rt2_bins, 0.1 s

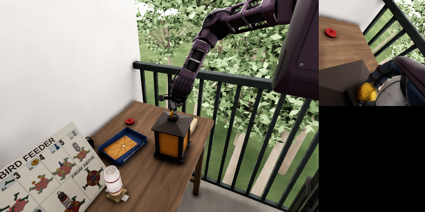R 451 -156 993, 0 1 -100, 63 -78 -1, 22, tips 12 22 104, 20 58 105, 5 56 104, -9 35 47, -18 35 43. Base. Camera 131 436 1450, 47 -71 -53, -84 -54 -4

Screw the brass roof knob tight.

0 128 128 127 130 129 125 231 128 128 128 128 128 128 128 128 128 128 128 128 128 128 128 128 128 128
